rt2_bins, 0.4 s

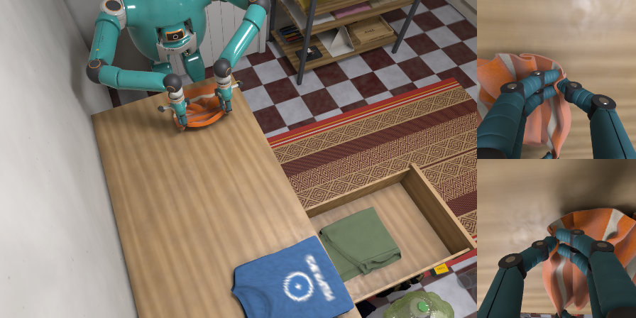R 560 -110 869, 6 0 -100, -100 2 -6, 0, tips 0 -8 146, 12 7 147, -12 7 147. L 561 89 867, 5 0 -100, 100 0 5, 0, tips 0 8 145, 12 -5 146, -12 -6 146. Base. Camera 1502 -203 2103, -48 17 -86, 38 93 -2

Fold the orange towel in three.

0 127 128 145 128 125 128 255 128 128 128 128 128 128 128 128 128 128 128 145 128 125 128 255 128 128 128 128 128 128 128 128 128 128 128 128
